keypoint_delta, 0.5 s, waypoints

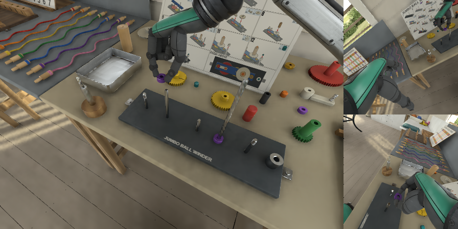R -22 225 287, -19 94 -27, -83 -1 56, 8, tips 15 30 124, 15 61 125, 7 45 65, -10 42 57, -21 41 52. L -448 50 204, 9 100 -4, -44 1 -90, 96, tips 15 12 123, 21 -106 124, 4 -106 125, -13 -107 122, -28 -104 102. Base. Head 0 34. Camera 355, 0 79 61, 100 0 0

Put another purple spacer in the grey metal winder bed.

R506497475499499499511499487t501507498i501494498m500500500r500500500l500500500 L500500500 B500500500
